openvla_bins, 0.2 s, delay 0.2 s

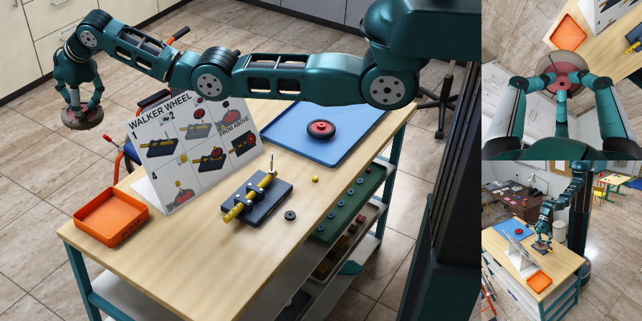R -378 -124 1343, -8 73 68, 90 34 -26, 22, tips 0 -19 151, 17 10 151, -17 10 152. Base. Camera 1201, -2 -76 -64

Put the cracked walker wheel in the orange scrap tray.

128 141 138 128 128 128 12 128 128 128 128 128 128 128 128 128 128 128 128
